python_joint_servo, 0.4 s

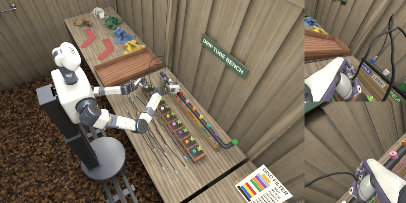R joints 46 15 -49 71 -5 -39 131, 784 -51 1014, 63 68 -38, 71 -70 -9, 5, tips 18 32 106, 18 62 108, 7 43 73, -10 40 64, -22 40 56. L joints 5 10 -31 101 -48 -50 135, 602 106 939, 82 -44 -37, -49 -87 -5, 6, tips 18 -32 106, 18 -63 108, 6 -43 74, -10 -41 64, -21 -39 58. Torso joints 785. Base. Camera 95 -919 2204, 28 53 -80, 88 -48 -1
right.servo_j([0.808, 0.257, -0.849, 1.232, -0.087, -0.689, 2.283])
right.gripper.move(0.005)
right.move_thumb(0.018, 0.032, 0.106)
right.move_index(0.018, 0.062, 0.108)
right.move_middle(0.007, 0.043, 0.073)
right.move_ring(-0.010, 0.040, 0.064)
right.move_little(-0.022, 0.040, 0.056)
left.servo_j([0.091, 0.169, -0.542, 1.771, -0.844, -0.874, 2.364])
left.gripper.move(0.006)
left.move_thumb(0.018, -0.032, 0.106)
left.move_index(0.018, -0.063, 0.108)
left.move_middle(0.006, -0.043, 0.074)
left.move_ring(-0.010, -0.041, 0.064)
left.move_little(-0.021, -0.039, 0.058)
torso.move(0.785)
base.move(0.000, 0.000, 0.000)

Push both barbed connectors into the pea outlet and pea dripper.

right.servo_j([0.803, 0.262, -0.847, 1.247, -0.086, -0.695, 2.281])
right.move_thumb(0.018, 0.033, 0.106)
right.move_middle(0.007, 0.043, 0.074)
right.move_ring(-0.010, 0.040, 0.065)
right.move_little(-0.022, 0.040, 0.059)
left.servo_j([0.086, 0.170, -0.542, 1.775, -0.847, -0.874, 2.364])
left.move_index(0.018, -0.062, 0.108)
left.move_middle(0.006, -0.044, 0.074)
left.move_ring(-0.010, -0.041, 0.065)
left.move_little(-0.021, -0.039, 0.060)
